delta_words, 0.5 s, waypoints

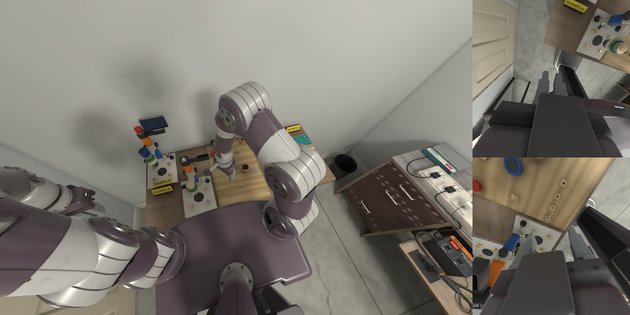R -51 706 331, -1 100 -1, 78 0 -62, 66. L -436 510 109, 0 100 1, 91 0 41, 13. Base. Camera 926, 0 86 52, 100 0 0

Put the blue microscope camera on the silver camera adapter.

R right 30 down 92 away 129 ccw 28 L away 1 tipaway 0 B500500500
